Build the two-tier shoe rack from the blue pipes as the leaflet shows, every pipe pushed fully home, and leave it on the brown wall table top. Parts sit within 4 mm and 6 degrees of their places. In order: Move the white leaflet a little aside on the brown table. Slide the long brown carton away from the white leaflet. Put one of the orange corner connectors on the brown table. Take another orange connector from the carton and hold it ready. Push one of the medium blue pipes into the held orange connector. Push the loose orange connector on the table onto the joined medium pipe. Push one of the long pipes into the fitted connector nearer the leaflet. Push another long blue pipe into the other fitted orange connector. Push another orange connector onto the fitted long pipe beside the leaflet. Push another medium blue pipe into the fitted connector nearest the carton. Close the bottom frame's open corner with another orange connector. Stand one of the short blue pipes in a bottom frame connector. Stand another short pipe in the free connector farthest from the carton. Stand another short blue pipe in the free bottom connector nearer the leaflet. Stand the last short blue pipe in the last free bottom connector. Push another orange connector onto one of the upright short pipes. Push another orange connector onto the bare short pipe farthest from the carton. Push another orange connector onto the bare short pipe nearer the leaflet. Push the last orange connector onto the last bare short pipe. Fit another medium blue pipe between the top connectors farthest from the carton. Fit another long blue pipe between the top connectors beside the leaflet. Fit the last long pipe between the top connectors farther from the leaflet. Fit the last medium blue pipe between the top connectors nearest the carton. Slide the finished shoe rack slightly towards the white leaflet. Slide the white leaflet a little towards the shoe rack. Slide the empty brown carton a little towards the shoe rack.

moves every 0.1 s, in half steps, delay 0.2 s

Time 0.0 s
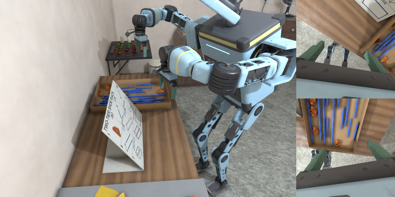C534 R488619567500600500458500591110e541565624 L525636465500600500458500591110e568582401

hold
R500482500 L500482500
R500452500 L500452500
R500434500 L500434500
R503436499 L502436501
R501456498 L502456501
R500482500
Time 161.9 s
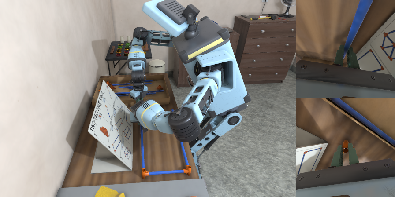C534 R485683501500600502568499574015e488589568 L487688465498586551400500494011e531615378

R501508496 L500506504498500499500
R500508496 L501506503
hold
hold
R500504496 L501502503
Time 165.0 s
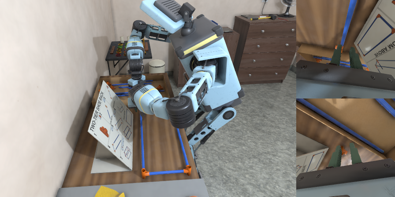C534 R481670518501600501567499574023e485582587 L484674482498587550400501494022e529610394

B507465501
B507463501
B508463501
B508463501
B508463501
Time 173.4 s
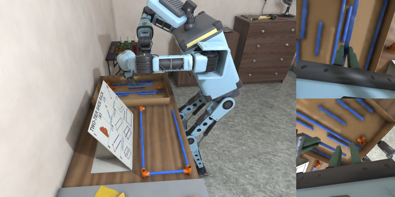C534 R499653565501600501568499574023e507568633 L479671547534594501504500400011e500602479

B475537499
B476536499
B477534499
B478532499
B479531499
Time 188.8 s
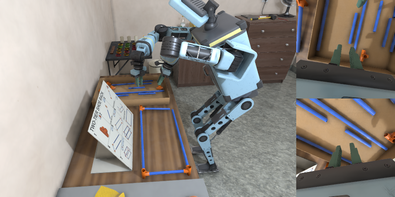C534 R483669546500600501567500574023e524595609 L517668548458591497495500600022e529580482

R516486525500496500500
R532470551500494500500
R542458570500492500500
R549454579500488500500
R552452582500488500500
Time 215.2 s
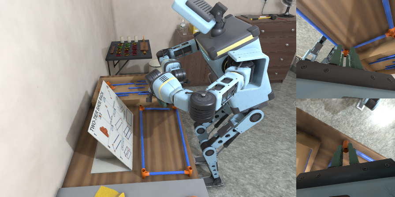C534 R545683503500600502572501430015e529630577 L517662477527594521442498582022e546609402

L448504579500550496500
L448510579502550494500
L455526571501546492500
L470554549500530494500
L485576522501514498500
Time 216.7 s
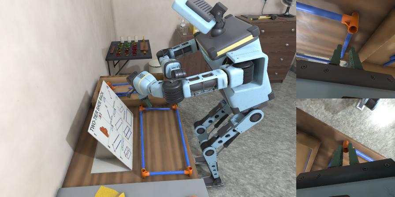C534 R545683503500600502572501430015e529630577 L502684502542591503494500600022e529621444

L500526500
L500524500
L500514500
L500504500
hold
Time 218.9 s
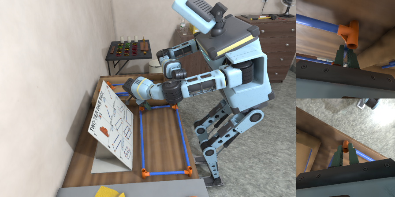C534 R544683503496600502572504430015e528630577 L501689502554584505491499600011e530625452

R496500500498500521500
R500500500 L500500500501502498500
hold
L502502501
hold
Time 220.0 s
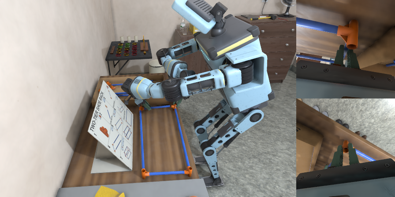C534 R543683503473596500569520430015e528628574 L501688501557582502497499600011e530625455

R495502502
R489502502497502501500 L500500500500500496500
R487502501
R489502500 L500502500500498500500
hold
R494502500 L501502498500500500500
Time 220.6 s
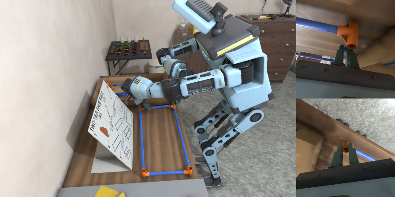C534 R542683503473596499568519429015e528627575 L501688502558582502497499600011e530625456

L500502500499500502500
L500504500500500504500
L500504500500500504500
R496502500499500497500 L500504500500500504500
R494500500500500489500 L500504500500502504500
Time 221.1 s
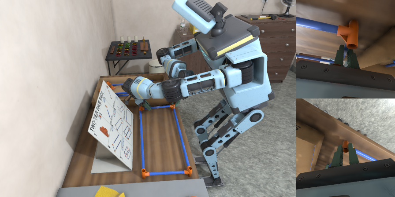C534 R541683503473596499568519429015e528627575 L501689501555583503496499600011e530625454

R494500500501500481500 L498504499499502504500
R494500500500500477500
R494500500500500477500
R492500499500500477500 L501502498499500502500
R489500500502500479500
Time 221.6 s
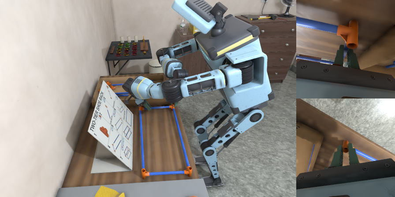C534 R540683503490599500571507430015e528628579 L501689502553585502497499600011e530625453

R492500499501500487500
R494500500
hold
hold
L500500500501502498500
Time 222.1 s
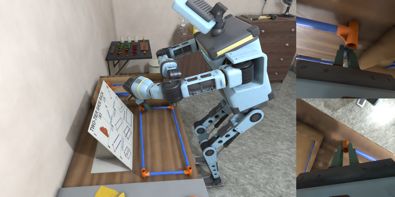C534 R538683503500600500571500430015e528629580 L501689501552585502496500600011e530625452

hold
hold
R497502501
R494502500
R491500501
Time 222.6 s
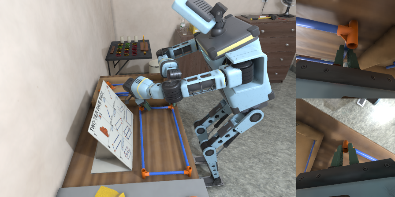C534 R538683503500600500571500430015e528629580 L501689501552585502497499600011e530625452

R491500501
R491500501
R494500500
R494500500
R494502500
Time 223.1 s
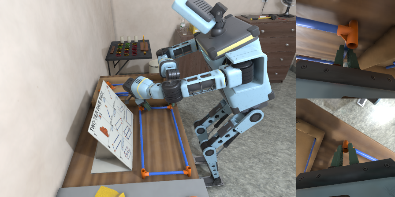C534 R536683503501600500572500430015e528628580 L500689501552585502497499600011e530625452

R496504500 L504502501500502500500
R496508500 L504502501499502502500
R496510500 L504502500500500504500
R496514500 L504504500500500504500
hold
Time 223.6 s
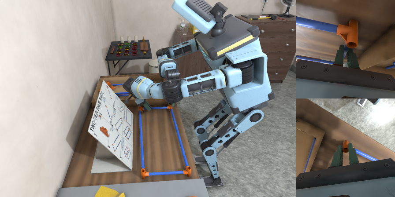C534 R536683503501600500572500430015e528629580 L500689501551586502497499600011e530624451

hold
R497508503 L502504501
R499504504499502502510 L500500500499500502511
R499502504502502501508
hold
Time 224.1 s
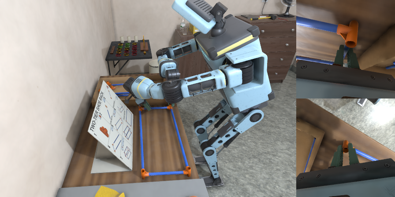C534 R536683503500600500571500430015e528629580 L500689501550586502497499600011e530624451

hold
L500496500
L500480500
L501462496
L505456482
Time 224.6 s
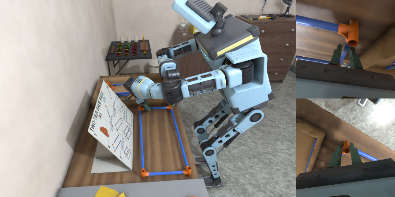C534 R536684503500600501571501429023e528629580 L500687501549587502497499600022e529623449

L509460465
L518466443
L523470425e512478419
L525472418
R500496500 L524472421
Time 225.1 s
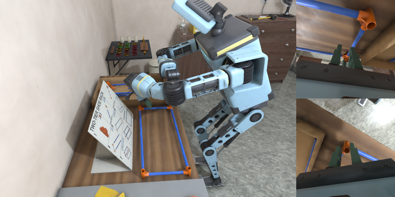C534 R536683503500600501571500429023e528629580 L504677489549587502497499600022e531618434

R499480502 L519478434
R493462506499502502496 L514484452
R475466527499508508500 L509492476
R453480548499514514500
R439490564497518520500 L499500502
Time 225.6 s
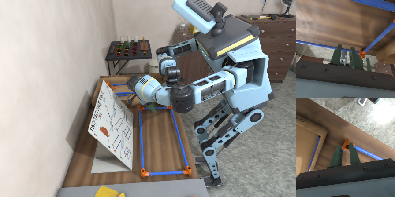C534 R533677505497600500569502428019e527625583 L509671474549587502497499600022e536615419

R431496572496520522500
R428500575495522524500
R428500575495522524500
R428498575493522523500e518486576
R428496575493520523500
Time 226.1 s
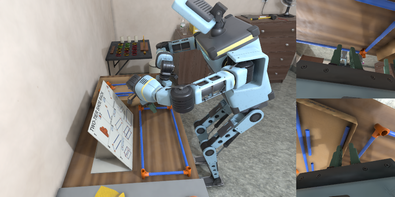C534 R515676525476597499552511415019e529622603 L508671474549587502497499600022e536615419

R428496575493520523500
R430498576491520522500
R430498576489520522500
R428498575489520524500
R428496575489518524500
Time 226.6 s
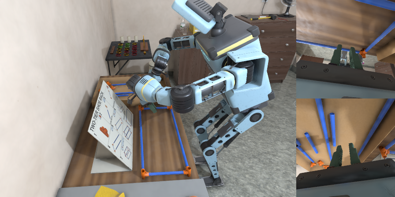C534 R495675546456590497532513406019e537621622 L508671474549587502497499600022e536615419

R431496574487518523500e536498550
R431496574487518523500e536498546
R431496574487518523500e534504539
R434500571485516522500e532508534
R442506561486512520500e527510525
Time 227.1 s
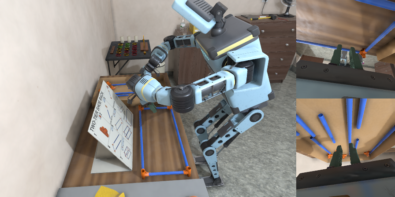C534 R475674566437578497512506401019e547621635 L508671474549587502497499600022e536615419

R464522538493508512500
R485534516498504506500
R499526504
hold
R500500500
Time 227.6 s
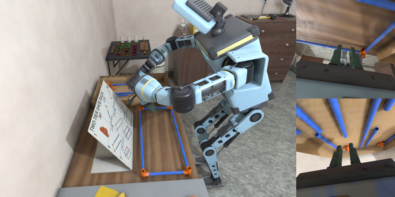C534 R467680575430571496506500400019e551625638 L508671474549587502497499600022e536615419

hold
R501506498
R500524496
R498542493
R498542493
R499536497
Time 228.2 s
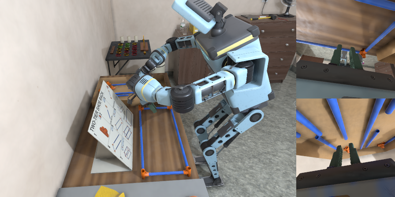C534 R467683575430571496505500400019e551628637 L508671474549587502497499600022e536615419

R500530500
R500528500e498506495
R500516500
R502514501499500497481
hold
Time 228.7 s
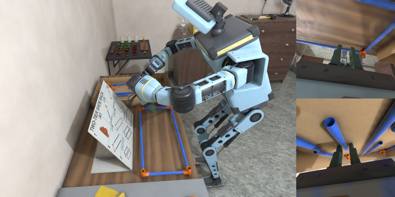C534 R466691574429570496506500400019e551630635 L509671474549587502497499600022e536615419

hold
hold
L498500499
hold
hold
R503492499
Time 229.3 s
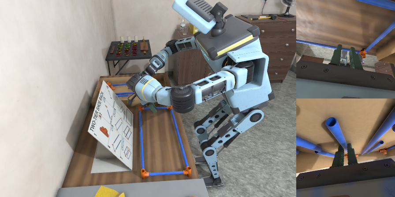C534 R466691574429570496505500400011e551630636 L509671474549587502497499600022e536615419

R503468497
R498446499
R500442500
R500438500
R500432500e496466509
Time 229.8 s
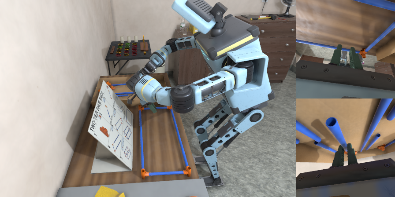C534 R467681574430571496506499400011e551626637 L508671474549587502497499600022e536615419

R500418500e495458509
R500406500e495456507
R500416500e496462505
R498438499
R498468499
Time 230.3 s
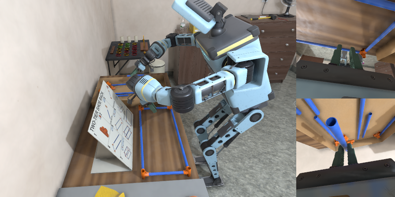C534 R467659574430571496505500400011e550616640 L508671474549587502497499600022e536614419

R500488500
hold
hold
hold
B500502500
B500504500
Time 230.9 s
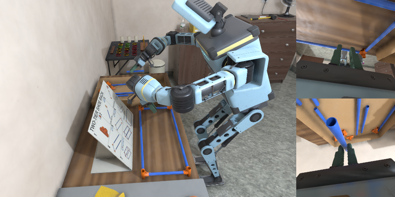C534 R467655574430571496506500400011e550614640 L508671474549587502497499600022e536615419

B500508500
B500511500
B500514500
B499517500
B499521500
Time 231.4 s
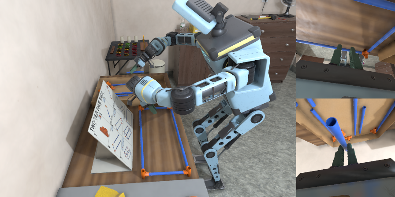C534 R467655569430571496506500400011e550614635 L509671469549587502497499600022e536615414

B500523500
B500525500
B499528500
B499530501
B499532501
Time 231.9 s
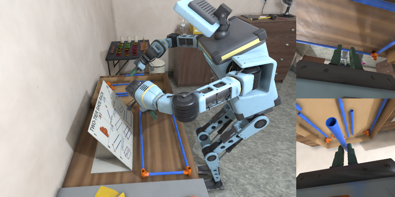C534 R467655556430571496506500400011e550614622 L509671456550587502497499600022e537615401

B500534500
B500535500
B499536500
B499537500
B499538500
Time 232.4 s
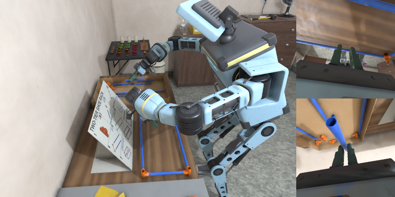C534 R468655537430571496506500400011e551614603 L510671437550587502497499600022e537615382

B499538500
B499538500
B500538501
B500538501
B499538500
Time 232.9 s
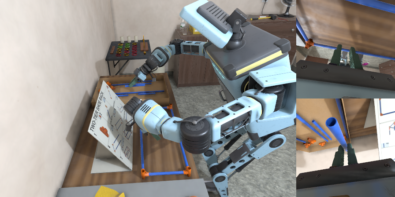C534 R469655516430571496506500400011e552614582 L511671416549587502497499600022e538615361

B499537500
B499535500
B499533500
B500532500
B500530500
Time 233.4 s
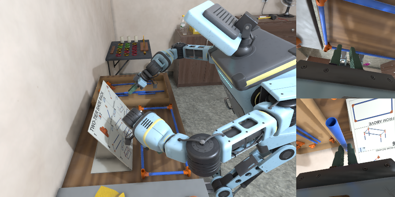C534 R470655496430571496506500400011e553614562 L512671395549587502497499600022e539615341

B499528500
B499526500
B500523501
B500520501
B500517500
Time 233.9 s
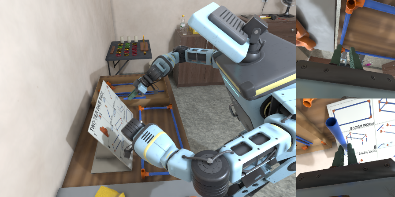C534 R470655480430571496506500400011e553614547 L513671380549587502497499600022e540615325

B500514500
B500511500
B499508500
B499505500
hold
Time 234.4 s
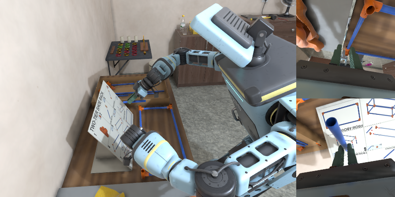C534 R471655473430571496506500400011e553614539 L513671373549587502496499600022e541615318

hold
hold
hold
hold
R509502478517480500500 L506486479
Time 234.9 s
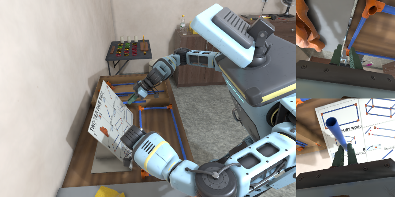C534 R471655473430571495506500400011e553614539 L513671373549587502496499600022e541615318

R515504455532458502500 L513472456
R517504444538450502500 L520460437
R520506443540448503500 L524454428e534456440
R520506443541448505500 L523450423e538452440
R520506443538448506500e477480476 L523450425e540456447
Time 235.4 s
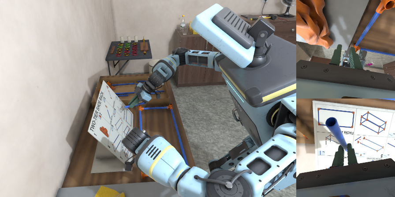C534 R474656462431572491540526412011e549612535 L517663360549587502496499600022e546609306

R520506443538446506500 L520462437e536462458
R519504445538446506500 L514470454e526472471
R519508445538448508500 L507486477
R520506443538448508500 L502496494
R519504445539448511500
